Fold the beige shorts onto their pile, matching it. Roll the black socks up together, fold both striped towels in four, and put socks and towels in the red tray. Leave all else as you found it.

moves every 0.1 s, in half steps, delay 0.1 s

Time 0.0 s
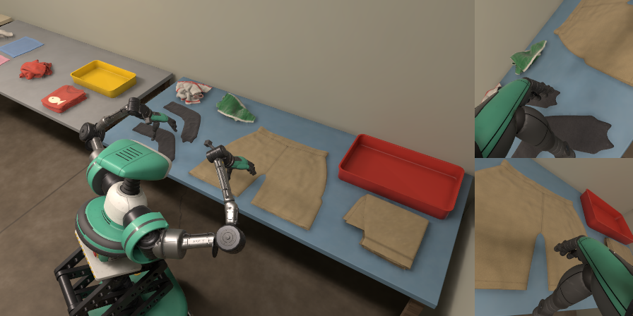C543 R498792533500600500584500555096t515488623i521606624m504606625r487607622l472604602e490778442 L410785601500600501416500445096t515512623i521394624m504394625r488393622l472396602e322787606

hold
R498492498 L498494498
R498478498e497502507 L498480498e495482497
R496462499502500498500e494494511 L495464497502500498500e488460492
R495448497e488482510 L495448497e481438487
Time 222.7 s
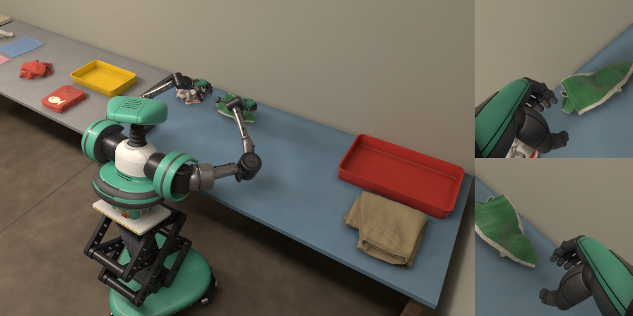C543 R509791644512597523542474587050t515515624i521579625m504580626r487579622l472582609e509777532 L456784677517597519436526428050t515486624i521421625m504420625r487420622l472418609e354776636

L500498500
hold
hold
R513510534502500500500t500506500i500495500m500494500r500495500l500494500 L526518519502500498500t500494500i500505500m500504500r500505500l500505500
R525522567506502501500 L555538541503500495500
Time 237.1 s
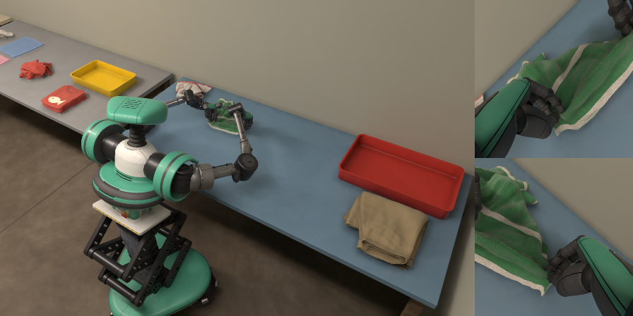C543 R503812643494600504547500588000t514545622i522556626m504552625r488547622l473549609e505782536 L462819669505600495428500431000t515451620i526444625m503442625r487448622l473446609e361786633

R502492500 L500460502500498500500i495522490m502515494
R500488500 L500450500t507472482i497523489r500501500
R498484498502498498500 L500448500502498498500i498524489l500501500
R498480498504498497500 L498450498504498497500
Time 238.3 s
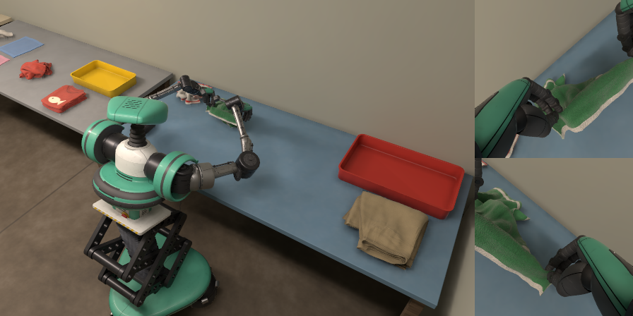C543 R503796642498599511547491588000t514545622i522556626m504552625r488547622l473549609e507778535 L462792668511599501431509428000t514450620i524443626m504440627r487450622l473448609e361777635

R497434496506500497500e504470501 L499452496505498495500
R497430496506500497500 L497452496503496495500
R496444499 L499462496504498497500
R498468498502500500500
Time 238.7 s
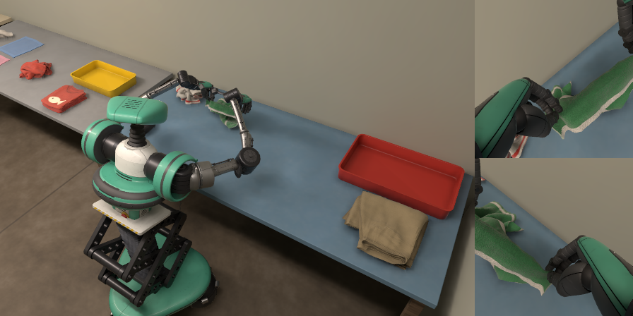C543 R502783642500599515546487588000t514545622i522556626m504552625r488547622l473549609e507773536 L461782668514599505433513427000t514450620i524443626m504440627r487450622l473448609e361774636

R500492500
L500500500
hold
hold
hold
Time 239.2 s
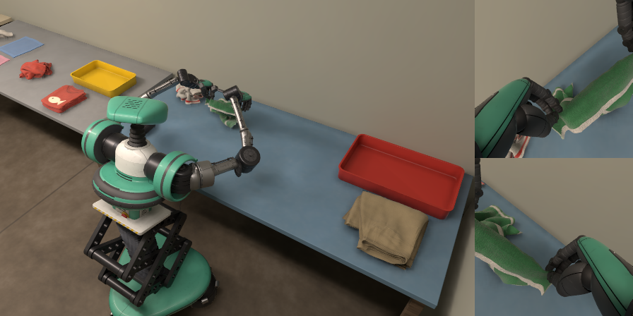C543 R502781642500599515547486587000t514545622i522556626m504552625r488547622l473549609e507772536 L462781668514599506433514427000t514450620i524443626m504440627r487450622l473448609e361773636

R491484487502500500500 L490484488502500498500
R483468475504500497500 L481468475
R479456465506500497500 L476458468504498497500
R477456464 L476458468504500497500
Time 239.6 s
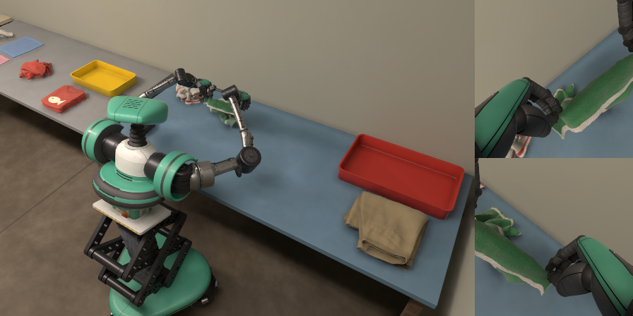C543 R500777639501599517546484587000t514545622i522556626m504552625r488547622l473549609e508771535 L459777665515599507433515427000t514450620i524443626m504440627r487450622l473448609e360772636

R479458465504500499500 L476458470504500497500
R480460467 L478458470502500498500
R480460467504500497500 L478458470502500498500
R479458465 L476460470502500498500
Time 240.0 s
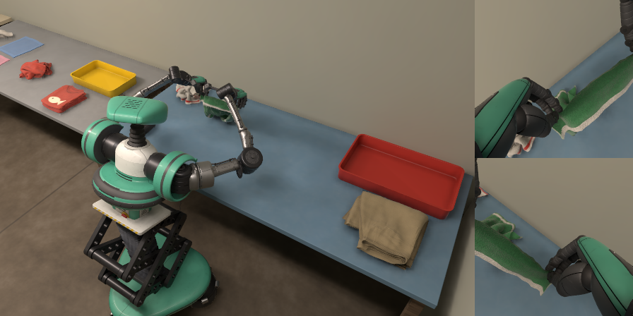C543 R496769632502598520546482587000t514545622i522556626m504552625r488547622l473549609e510769532 L455769659517598509434518427000t514450620i524443626m504440627r487450622l473448609e357770637

R477456466504500497500 L476458470504500497500
R480458467504500497500e508480486 L476458470504500497500
R482460467 L476458470504500497500e488480502
R482460467504500499500 L476458470e488478502
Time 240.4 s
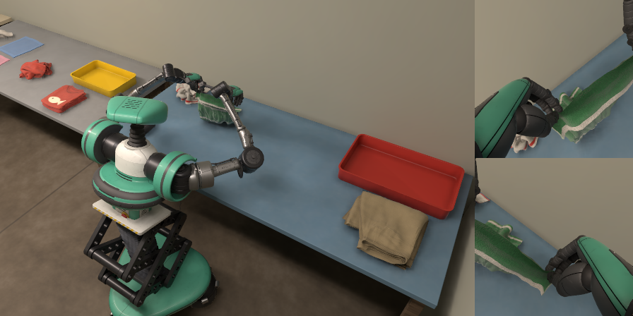C543 R492761625504597523546478586000t514545622i522556626m504552625r488547622l473549609e511766530 L450761653520597511434522428000t514450620i524443626m504440627r487450622l473448609e355768637

R479458465 L476458470502500498500
R479458465504500497500 L476458470504500497500
R480458467504500497500 L476458472504500497500
R482460469 L479460474502500498500
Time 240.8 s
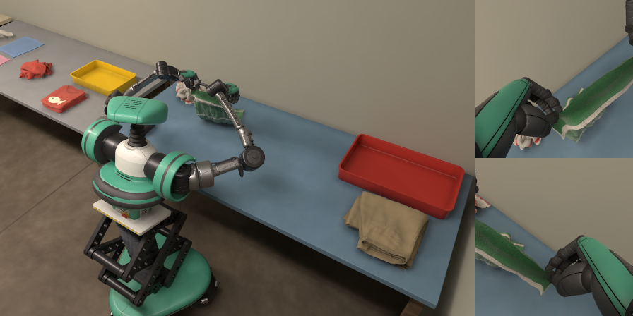C543 R488753619506597525546475585000t514545622i522556626m504552625r488547622l473549609e512763528 L446753647522597514435525428000t514450620i524443626m504440627r487450622l473448609e353764638

R488474480502500500500 L484474483
R496490491
L498500500
hold
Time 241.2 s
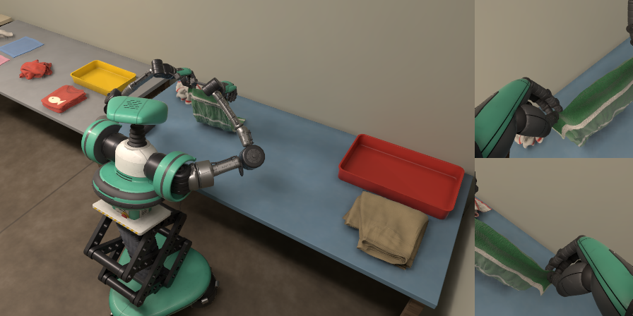C543 R486748615506596526546474585000t515545622i522556626m504552625r488547622l473549609e512761527 L443748644522596514435526428000t514450620i524443626m504440627r487450622l473448609e352762638

hold
R500498500 L498498500502500500500
R500490498e496496501 L498490500e502496498
R500478498e493490503 L498478498e505490493
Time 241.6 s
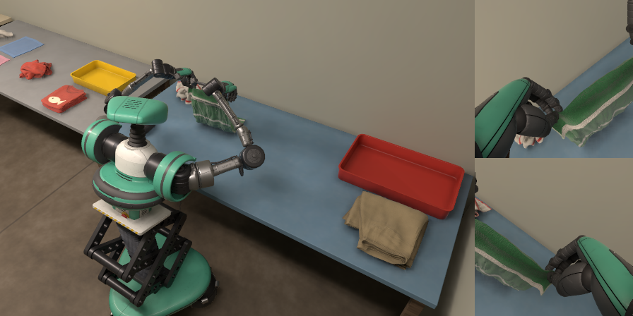C543 R486748615506596526546474585000t515545622i522556626m504552625r488547622l473549609e512761527 L443748643522596515435526428000t514450620i524443626m504440627r487450622l473448609e352762638

R499464496e488478500 L498464498e506478489
R499456496502500498500e486470499 L497456496e503468485
R499446496e484462499 L498448498502500500500e503460483
R502444498e482458499 L498444500e505458483
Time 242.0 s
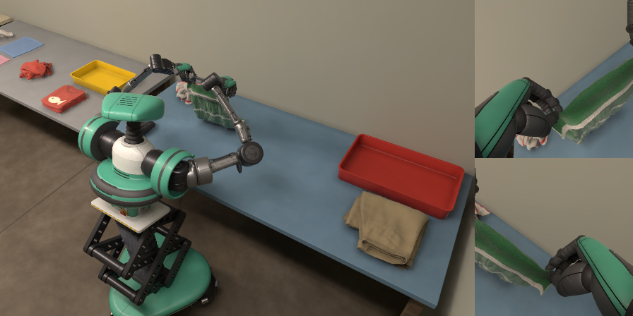C543 R485740615507596527545473585000t514545622i522556626m504552625r488547622l473549609e510757528 L443740643523596515435526429000t514450620i524443626m504440627r487450622l473448609e353757636

R502448500e483456497 L500448502e503458483
R502456502e485458495 L500454502e499458484
R502460502e486460492 L500460502e497460484
R502460502e486460492 L500458502e497460484
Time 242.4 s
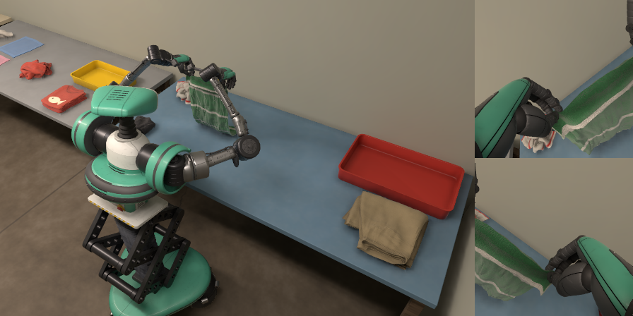C543 R485730614507596527545473585000t515545622i522556626m504552625r488547622l473549609e507748527 L443729643523596516435527429000t514450620i524443626m504440627r487450622l473448609e354748632

R502456502e486458492 L500458502e497458484
R502456502e487458494 L498456502e497458484
R502456502e487458494 L498456502e497458486
R502460502e489460494 L501460504e497460486
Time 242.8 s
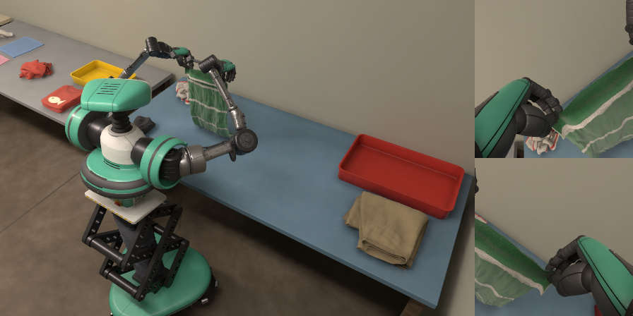C543 R485720615507596527545473585000t515545622i522556626m504552625r488547622l473549609e504739526 L443720643523596516435527429000t514450620i524443626m504440627r487450622l473448609e354739629

R502460502e489460494 L501460504e499460486
R502460502e487460496 L501460504e499460486
R502456502e487458496 L500454502e501458486
R502456502e487458498 L500456502e502458487
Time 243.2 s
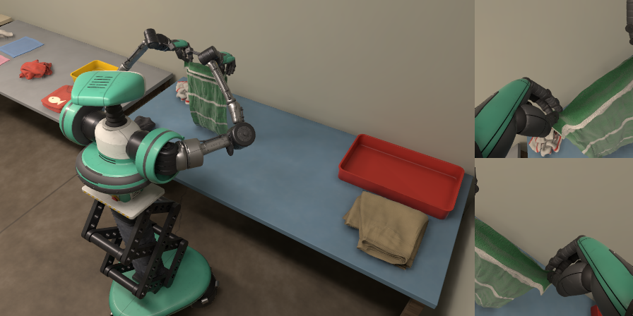C543 R485711615507596527545473585000t514545622i522556626m504552625r488547622l473549609e501730525 L443712643523596515435527429000t514450620i524443626m504440627r487450622l473448609e354731626

R502458502498500500500e489460498 L500458502e502460487
R502462502e489464498 L501464504e502464489
R502464502e489466498 L501464504498500500500e502466489
R502466502e490468500 L501464504e504466489
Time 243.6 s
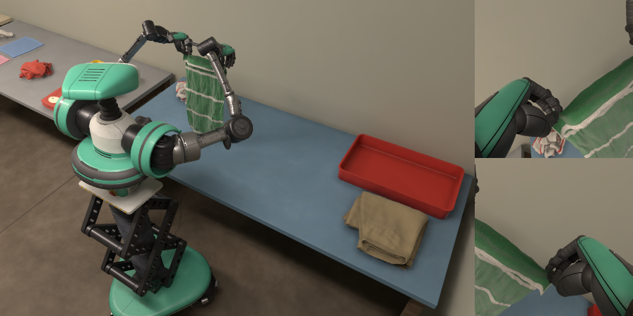C543 R485703615506596527545474585000t514545622i522556626m504552625r488547622l473549609e499722525 L443703643523596515435527429000t514450620i524443626m504440627r487450622l473448609e354722624

R504466501e488470500 L501464504e504468489
R502472502e489472498 L501470504e502472489
R502480502e490482500 L500480502e502482489
Re493496503 L500494502e505496493
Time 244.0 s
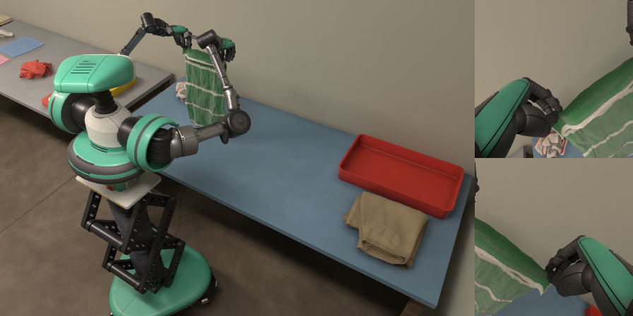C543 R485696615506596526545474585000t514545622i522556626m504552625r488547622l473549609e497715525 L443696643523596514435526429000t514450620i524443626m504440627r487450622l473448609e355716622

R502502502 Le506504497
L501504504
hold
hold
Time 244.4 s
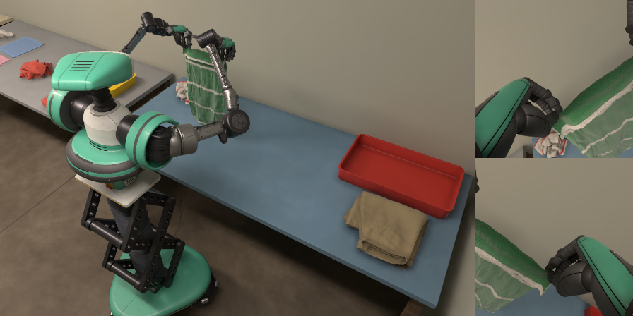C543 R486696616506596526545474585000t514545622i522556626m504552625r488547622l473549609e496715525 L443696644523596514435526429000t514450620i524443626m504440627r487450622l473448609e355716621

hold
hold
hold
hold
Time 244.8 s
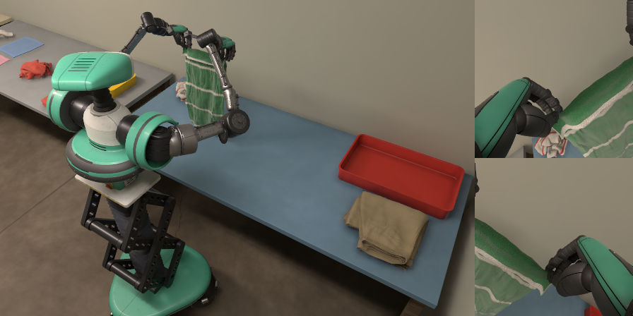C543 R486696615506596526545474585000t514545622i522556626m504552625r488547622l473549609e496715525 L443696643523596514435526429000t514450620i524443626m504440627r487450622l473448609e355716621

hold
hold
hold
hold
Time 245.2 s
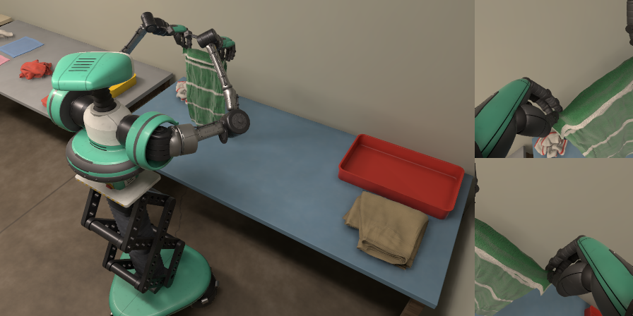C543 R486696615506596526545474585000t515545622i522556626m504552625r488547622l473549609e496715525 L443696644523596514435526429000t514450620i524443626m504440627r487450622l473448609e355716621

hold
hold
hold
hold
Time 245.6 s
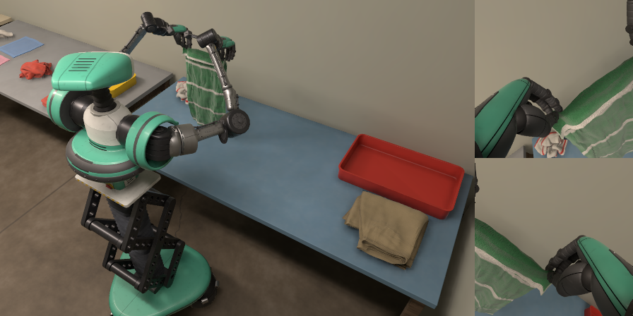C543 R486696615506596526545474585000t514545622i522556626m504552625r488547622l473549609e496715525 L443696644523596514435526429000t514450620i524443626m504440627r487450622l473448609e355716621

hold
hold
hold
hold
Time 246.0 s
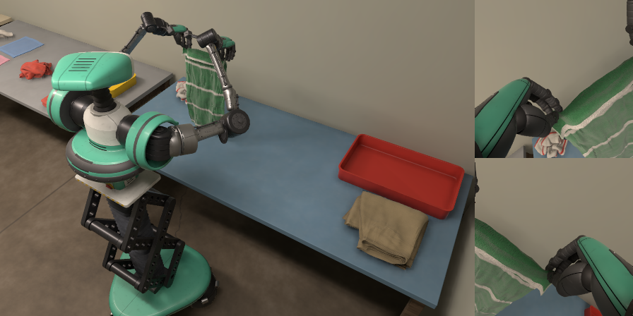C543 R486696615506596526545474585000t514545622i522556626m504552625r488547622l473549609e496715525 L443696644523596514435526429000t514450620i524443626m504440627r487450622l473448609e355715621

hold
hold
hold
hold
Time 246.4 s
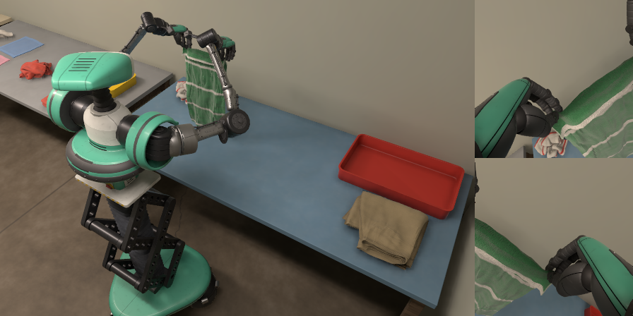C543 R486696615506596526545474585000t514545622i522556626m504552625r488547622l473549609e496715525 L443696644523596514435526429000t514450620i524443626m504440627r487450622l473448609e355715621

hold
hold
hold
hold
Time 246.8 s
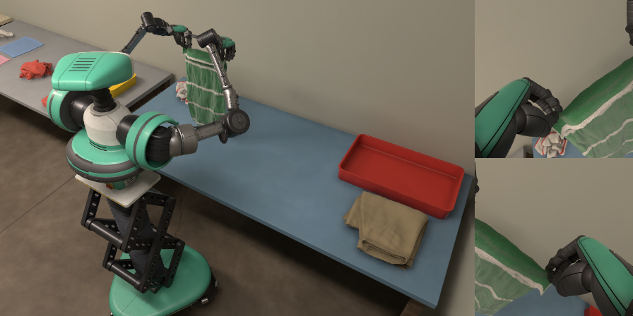C543 R486696615506596526545474585000t514545622i522556626m504552625r488547622l473549609e496715525 L443696644523596514435526429000t514450620i524443626m504440627r487450622l473448609e355715621

hold
hold
hold
hold
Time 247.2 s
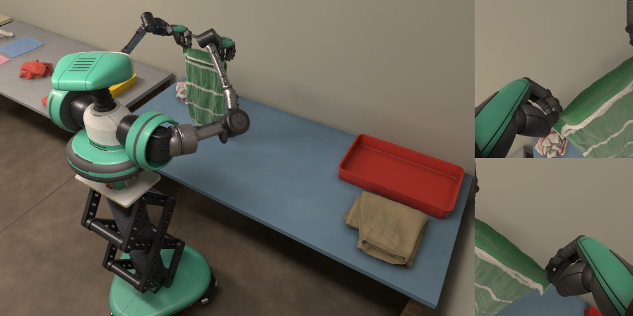C543 R486696615506596526545474585000t514545622i522556626m504552625r488547622l473549609e496715525 L443696644523596514435526429000t514450620i524443626m504440627r487450622l473448609e355715621

hold
hold
B499497500
B497492500
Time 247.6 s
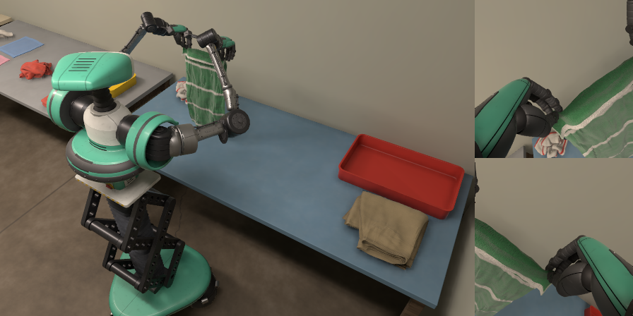C543 R486696615506596526545474585000t514545622i522556626m504552625r488547622l473549609e496715525 L443696644523596514435526429000t514450620i524443626m504440627r487450622l473448609e355715621

B494485500
B492478500
R507498493500500502500 B490471500
B488466500
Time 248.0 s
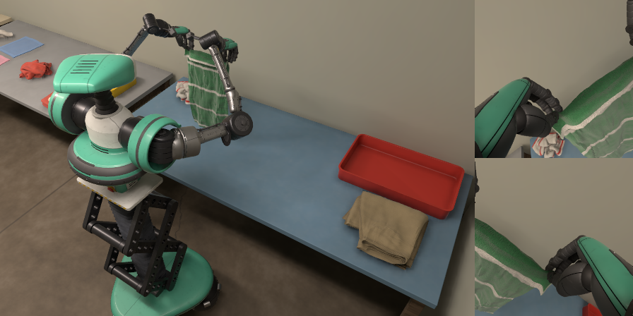C543 R489696610507596526545474585000t514545622i522556626m504552625r488547622l473549609e499715521 L447696638523596514435526428000t514450620i524443626m504440627r487450622l473448609e358715616

B486461500
B484457499
B483453499
B482450500
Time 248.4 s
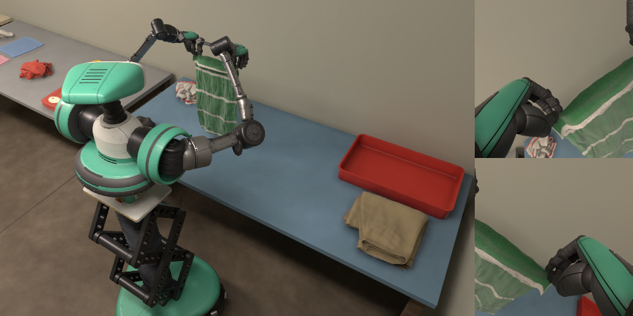C543 R500696596506596526545474585000t514545622i522556626m504552625r488547622l473549609e509715508 L457696625523596514435526429000t514450620i524443626m504440627r487450622l473448609e368715604

L502498498 B481447500
B480446500
B480446499
B481447500
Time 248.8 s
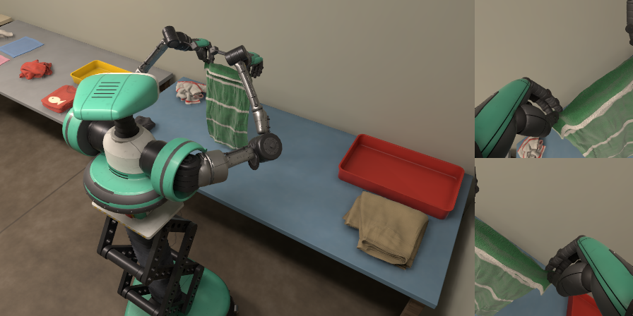C543 R513696578506596526545474585000t514545622i522556626m504552625r488547622l473549609e522715490 L471696606523596514435526429000t514450620i524443626m504440627r487450622l473448609e381715586

B482449500
B482452500
B483455500
B485458500
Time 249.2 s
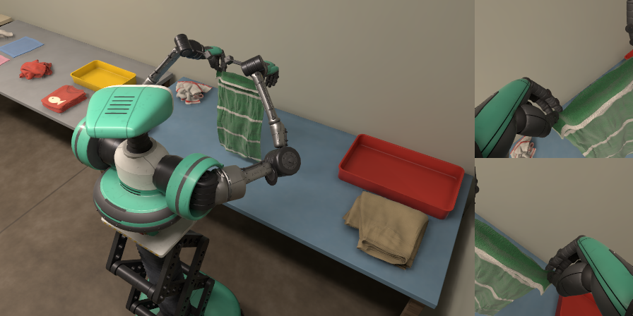C543 R526696560506596526545474585000t514545622i522556626m504552625r488547622l473549609e535715472 L484696588523596514435526429000t514450620i524443626m504440627r487450622l473448609e394715568

B487463500
B489469499
B491475499
B493481500
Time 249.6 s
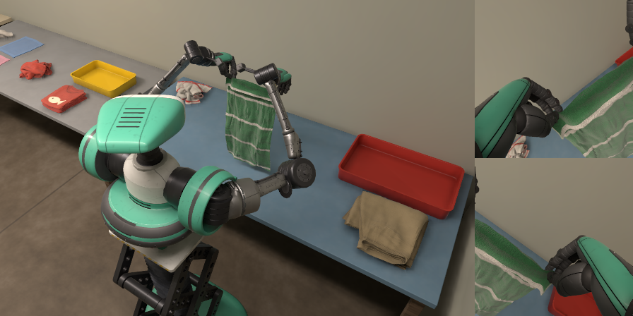C543 R536696547506596527546474585000t514545622i522556626m504552625r488547622l473549609e544715459 L493696576523596515435526429000t514450620i524443626m504440627r487450622l473448609e404715555

B495488500
hold
hold
hold
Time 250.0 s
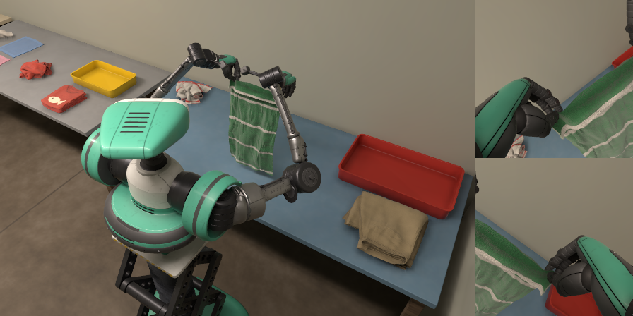C543 R538696544506596527546474585000t514545622i522556626m504552625r488547622l473549609e548715454 L496696572523596515435526429000t514450620i524443626m504440627r487450622l473448609e408715550

hold
hold
hold
hold
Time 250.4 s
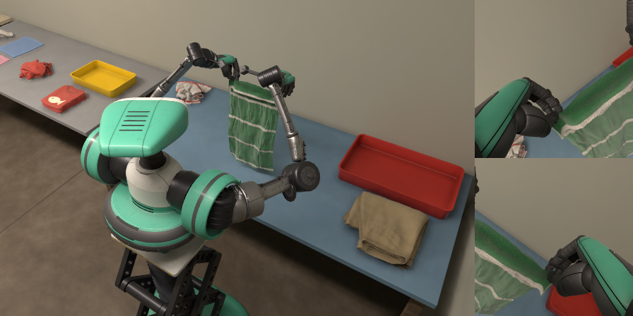C543 R538696545506596526546474585000t514545622i522556626m504552625r488547622l473549609e547715454 L495696573523596514435526429000t514450620i524443626m504440627r487450622l473448609e407715550

hold
hold
R498500500 L498500500
R500506500e497512505 L500506500e506512499
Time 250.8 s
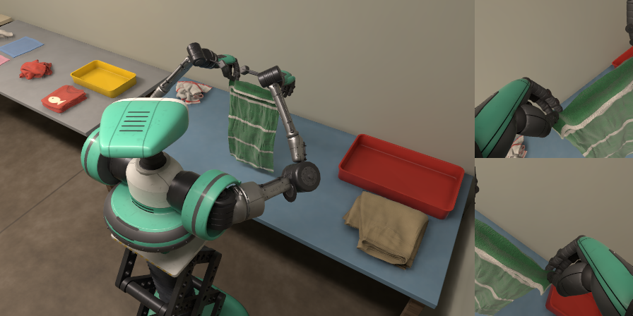C543 R538696544506596526546474585000t514545622i522556626m504552625r488547622l473549609e548715454 L495696573523596514435526429000t514450620i524443626m504440627r487450622l473448609e407715550

R502522500e492536514 L502520500e516534497
R502542502e490560520 L502542502e522558498
R503556504e490574522 L503556504e522572498
R503554504e492572522 L501554504e520572500
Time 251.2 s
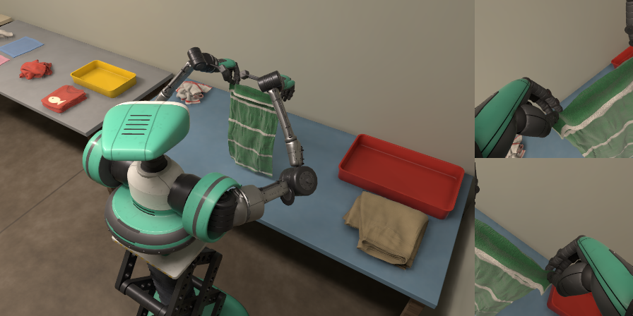C543 R538701544506596526546474585000t514545622i522556626m504552625r488547622l473549609e546721456 L496702573523596514435526429000t514450620i524443626m504440627r487450622l473448609e410721550

R500548502e494566522 L498548502e522566500
R497536496500500500500e494558523 L498534498e525558501
R497518494e493544526 L497518494e527542503
R499502496e494522520 Le520520500
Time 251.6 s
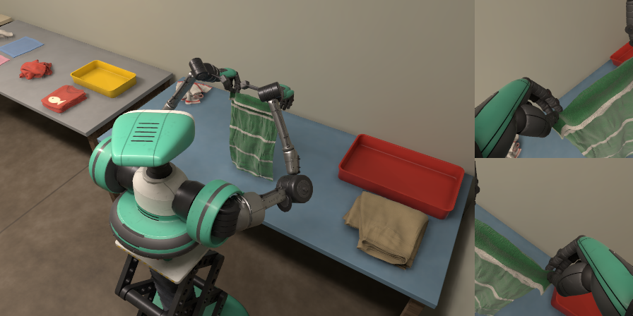C543 R538711545505596526546474585000t514545622i522556626m504552625r488547622l473549609e545735460 L496711573523596514435526429000t514450620i524443626m504440627r487450622l473448609e414735550

R500494498 L498494498
hold
hold
hold
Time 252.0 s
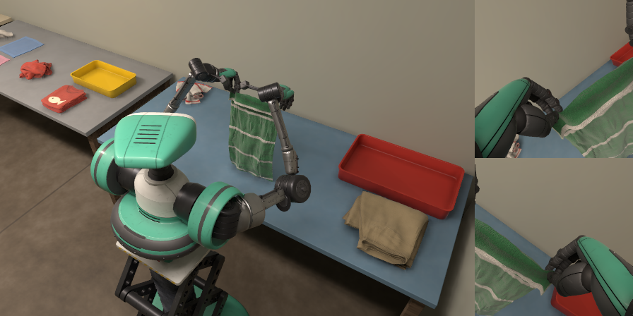C543 R538710544506596526546474585000t514545622i522556626m504552625r488547622l473549609e544738463 L495710573523596514435526429000t514450620i524443626m504440627r487450622l473448609e417738550

hold
hold
hold
hold
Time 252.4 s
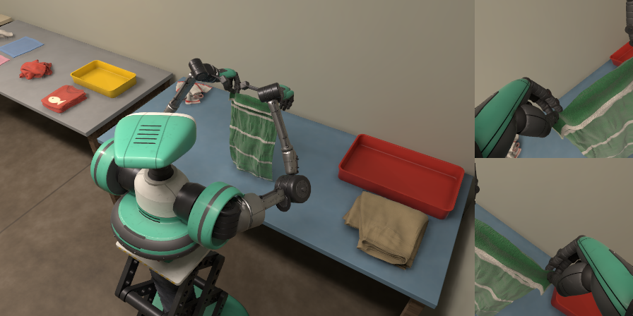C543 R538711545506596526546474585000t514545622i522556626m504552625r488547622l473549609e544738463 L496711573523596514435526429000t514450620i524443626m504440627r487450622l473448609e417738550

hold
hold
hold
hold
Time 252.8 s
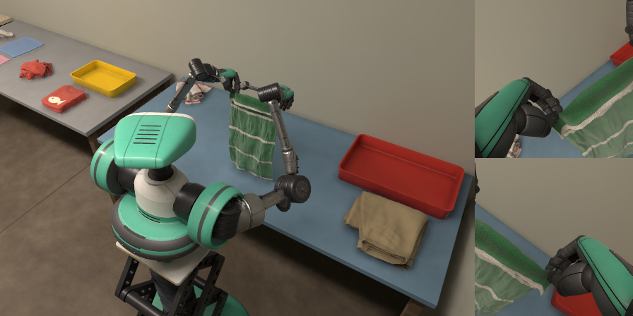C543 R538711544506596526546474585000t514545622i522556626m504552625r488547622l473549609e544738463 L496711573523596514435526429000t514450620i524443626m504440627r487450622l473448609e417738550

hold
hold
hold
hold
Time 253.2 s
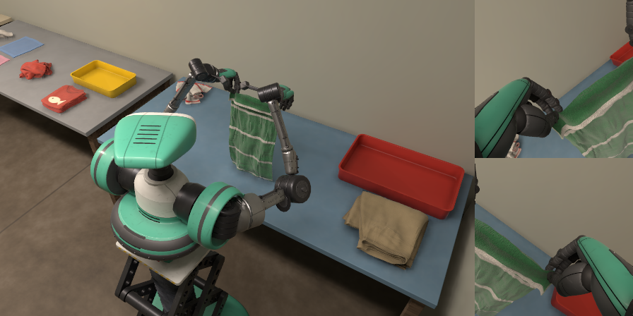C543 R538711544506596526546474585000t514545622i522556626m504552625r488547622l473549609e544738463 L496711573523596514435526429000t514450620i524443626m504440627r487450622l473448609e417738550

hold
hold
R497498494 L497498496
R488494478502500498500 L484494479502500498500
R476488458504500497500 L470488461504500497500
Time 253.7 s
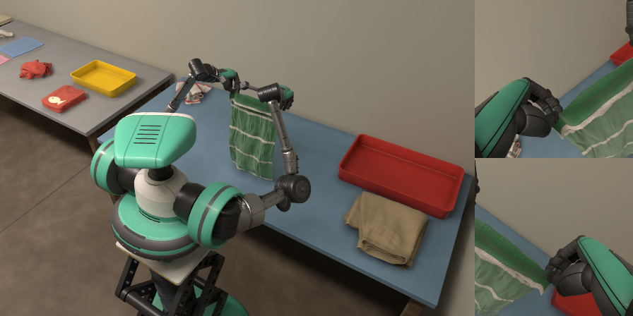C543 R537711544506596526546474585000t514545622i522556626m504552625r488547622l473549609e544738463 L495711572523596514435526429000t514450620i524443626m504440627r487450622l473448609e417738550

R471486453506500497500e514502479 L465486454504498497500
R476488458506500497500e521492472 L470486461504498497500e481498506
R487494472504500497500e521490472 L481492475503500495500e475494509
R493498485504500497500e516492479 L490498490504500497500e477494508
